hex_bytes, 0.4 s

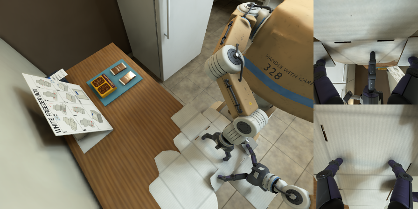R 223 737 123, -7 100 -6, 64 0 -77, 116, tips 0 -66 146, 0 66 146. L 292 727 70, -46 69 56, -77 0 -64, 126, tips 0 102 126, 0 -101 129. Base. Camera 1574, -7 89 45, 100 8 0

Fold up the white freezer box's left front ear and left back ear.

80080080080080080013E8008008008008008008387FE901800800800000800800800800800800800800800
